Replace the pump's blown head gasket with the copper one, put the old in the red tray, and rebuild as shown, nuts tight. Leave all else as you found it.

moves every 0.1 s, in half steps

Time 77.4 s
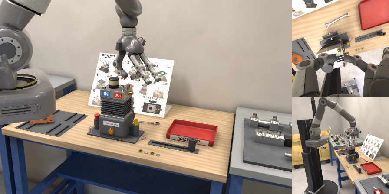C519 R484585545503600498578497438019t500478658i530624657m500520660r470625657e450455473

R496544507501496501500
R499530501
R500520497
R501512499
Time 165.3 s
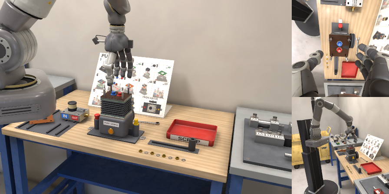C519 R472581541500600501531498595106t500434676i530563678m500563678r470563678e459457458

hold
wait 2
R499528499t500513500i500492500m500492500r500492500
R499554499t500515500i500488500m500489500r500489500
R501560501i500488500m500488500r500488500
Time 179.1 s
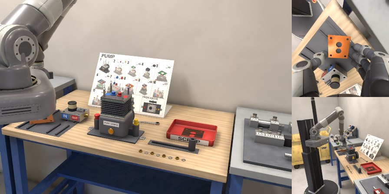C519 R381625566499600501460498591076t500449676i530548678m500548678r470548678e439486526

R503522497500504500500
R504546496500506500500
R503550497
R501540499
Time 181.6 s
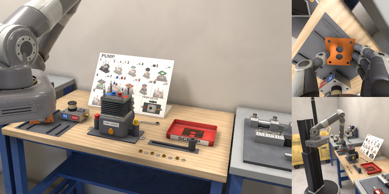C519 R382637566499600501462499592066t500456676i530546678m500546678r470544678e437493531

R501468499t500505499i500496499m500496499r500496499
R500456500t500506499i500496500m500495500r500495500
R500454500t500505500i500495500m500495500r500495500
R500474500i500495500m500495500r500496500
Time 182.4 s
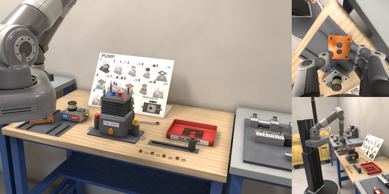C519 R382628566499600501462498592045t500466675i530535678m500534678r470534678e438486526

Rt500504500i500495500m500495500r500496500
Rt500504500i500496500m500495500r500496500
Rt500504500i500496500m500496500r500496500
Rt500504500i500496500m500496500r500496500
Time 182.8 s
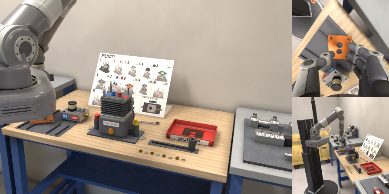C519 R382628566499600501462498592034t500471675i530530678m500528678r470529678e438486526

Rt500504500i500496500m500496500r500496500
Rt500504500i500496500m500496500r500496500
Rt500504500i500496500m500496500r500496500
Rt500504500i500496500m500496500r500496500
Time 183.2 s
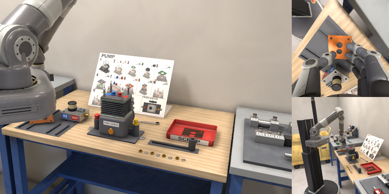C519 R382628566499600501462498592024t500476675i530525678m500523678r470523678e438486526

Rt500504500i500496500m500496500r500496500
Rt500504500i500496500m500496500r500496500
Rt500504500i500496500m500496500r500496500
Ri500496500m500496500r500496500
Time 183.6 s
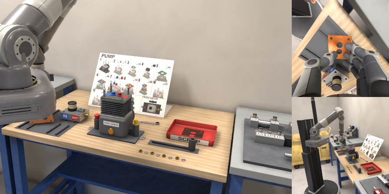C519 R382628566499600501462498592015t500480675i530520678m500519678r470519678e438486526

Rt500504500i500496500m500496500r500496500
Ri500496500m500496500r500496500
Rt500504500i500496500m500496500r500496500
Ri500496500m500496500r500496500
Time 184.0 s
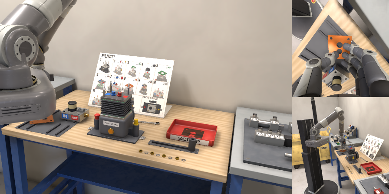C519 R382628566499600501462498592006t500484675i530515678m500514678r470514678e438486526

Rt500504500i500496500m500496500r500496500
Ri500496500m500495500r500496500
Rt500504500i500496500m500495500r500496500
R500504500t500493500i500506500m500507500r500507500
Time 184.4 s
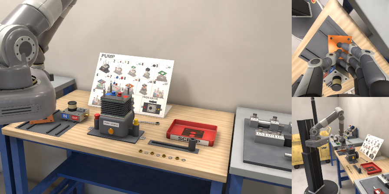C519 R382628566499600501462498592000t500488675i530511678m500509678r470510678e438486526

R497520497t500484501i500515500m500517500r500516500
R496536496t500477500i500521500m500520500r500520500
R499536499t500473500i500526500m500523500r500523500
R499528499t500476500i500524500m500524500r500524500
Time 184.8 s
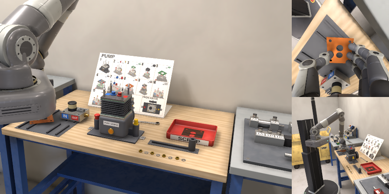C519 R382635565499600501462499592048t500463676i530536678m500534678r470534678e437490529

R500522500i500516500
R500516500
R500510500
Rt500498500
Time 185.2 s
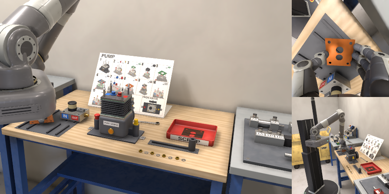C519 R381638565499600501462498592072t500452676i530547678m500547678r470547678e436492531

R501500499t500498500
hold
Rt500505500i500495500m500495500r500495500
Rt500507500i500493500m500494500r500494500
Ri500497500m500497500r500497500
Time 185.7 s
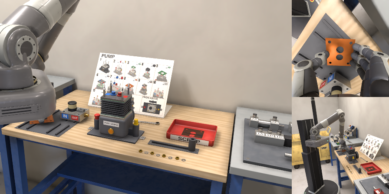C519 R382637565499600501462498592065t500454676i530543678m500543678r470543678e436492531

Rt500507499i500497500m500497500r500497500
Rt500506499i500498500m500497500r500497500
Rt500506499i500497500
Rt500506499m500497499r500497499
Ri500497499m500496499r500496499
Rt500507499
Rt500508499i500496500
hold
R500498500t500510498i500495499m500495499r500495499
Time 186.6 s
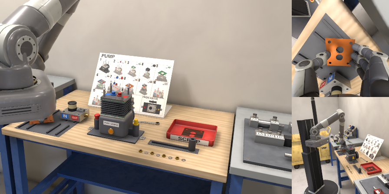C519 R382638565499600501462499592061t500458675i530542678m500542678r470542678e436492531

R500488500
R500476500t500511498m500494499r500494499
R501462499t500512497i500494499
R504450498
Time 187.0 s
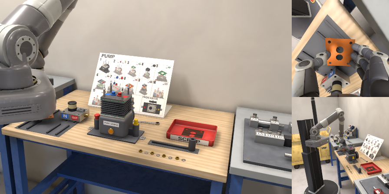C519 R382631565499600502462498592061t500458675i530542678m500542678r470542678e436489529

R514432497500504500500
R528418493500506500500e529448448
R546416488500510500500e540446436
R564422483500514500500
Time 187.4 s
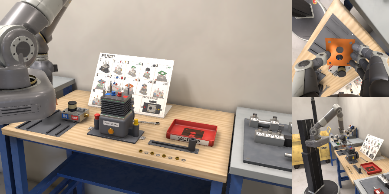C519 R390614563499600502468497595061t500458675i530542678m500542678r470542678e442477517

R578434480499518499500
R588444478497520500500
R592448476499522501500
R594450475500522500500
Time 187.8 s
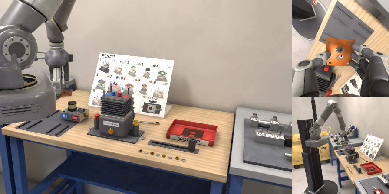C519 R409601558499600503483497599061t500458675i530542678m500542678r470542678e450466498

R592450476499522499500e523468418
R592450476497520500500
R594450477497520500500
R592450476499522499500
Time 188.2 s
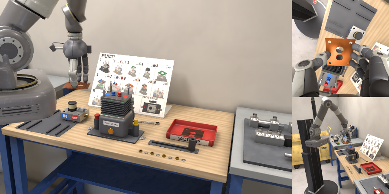C519 R430589552500600502499498600061t500458675i530542678m500542678r470542678e453459480

R592448476499522499500
R592448476500520500500
R592450476500520500500e496484442
R592452476499522499500e496488451
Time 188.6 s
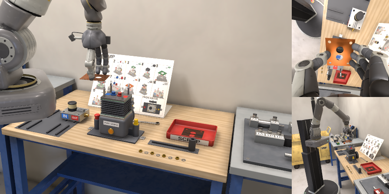C519 R451578546500600502515498599061t500458675i530542678m500542678r470542678e452454464

R594452477499522499500
R588462478499520499500
R574496481499516499500
R556530486500512500500
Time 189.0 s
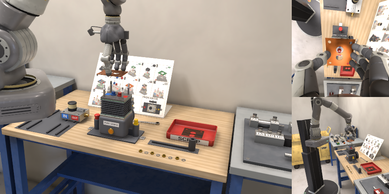C519 R469574541500600502529498596061t500458675i530542678m500542678r470542678e452453457

R529542494500508500500
R508538497
R499526499
R497516500
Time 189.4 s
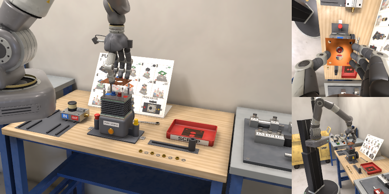C519 R471581541500600502532498595061t500458675i530542678m500542678r470542678e457456459

hold
R500502500
hold
hold
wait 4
